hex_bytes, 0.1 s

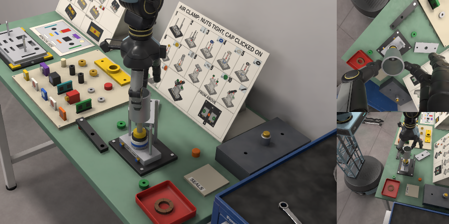R -47 771 1117, 0 100 0, 14 0 99, 51, tips 0 -38 176, 30 99 175, 0 36 178, -30 94 176. Base. Camera 981, 2 60 80, 100 -4 0

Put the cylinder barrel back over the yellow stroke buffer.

8067FE88F800800800C298008008008007E8803800800800800800800800800800
